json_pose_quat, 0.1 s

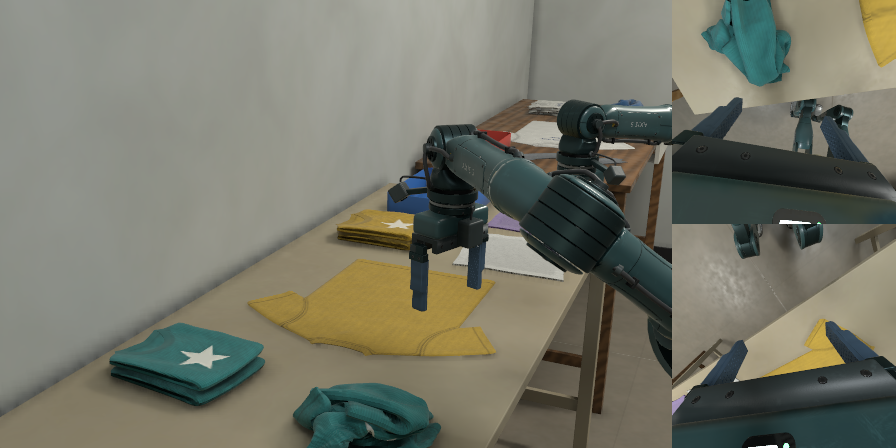R 415 -23 213, 0 0 -100, 0 100 0, 110. L 386 340 224, 0 0 -100, 0 -100 0, 110. Base. Camera -323 1217 676, 70 -65 -30, -68 -73 0
{"right": {"position": [0.415, -0.023, 0.213], "rotation": [0.001, 0.001, 1.000, 0.000], "gripper": 0.110}, "left": {"position": [0.386, 0.340, 0.224], "rotation": [0.001, 1.000, 0.000, 0.001], "gripper": 0.110}, "base": [0.000, 0.000, 0.000]}

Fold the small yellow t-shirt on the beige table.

{"right": {"position": [0.416, -0.024, 0.213], "rotation": [0.000, 0.001, 1.000, 0.000]}, "left": {"position": [0.387, 0.339, 0.224], "rotation": [0.000, 1.000, 0.000, 0.000]}, "base": [0.017, -0.013, 0.021]}
